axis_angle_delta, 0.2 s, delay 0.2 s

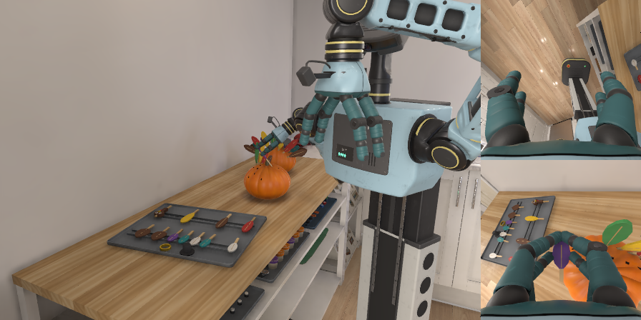R 27 -595 232, 71 -34 -62, -60 -75 -28, 0, tips 19 -4 130, 19 6 131, -19 20 131, -19 -18 131. L 448 239 457, 0 0 -100, 0 -100 0, 112, tips 19 66 131, 19 -66 131, -19 -66 131, -19 66 131. Base. Camera 907 668 587, -51 -82 -25, -85 53 -1

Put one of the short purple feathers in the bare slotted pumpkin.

right position: -12.0 -7.1 1.7; rotation: -0.26 -0.64 -0.72 40.6; thumb: 0.0 1.8 -1.1; index: 0.0 -3.0 -2.0; middle: 0.0 -3.3 -1.7; ring: 0.0 3.2 -1.7
left position: 0.0 0.0 0.0; rotation: 0.01 -0.81 -0.59 0.1
base: 0.0 0.0 0.0
